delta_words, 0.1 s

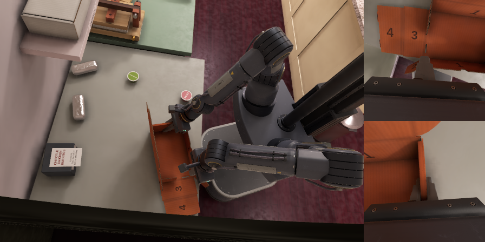R 85 1005 419, -55 83 -12, -22 -1 97, 8. L 185 922 213, -14 99 -3, -24 0 97, 0. Base. Camera 1027, 14 90 41, 99 -15 0

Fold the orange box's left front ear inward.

R left 1 tipleft 1 close 8 L down 1 B500500500
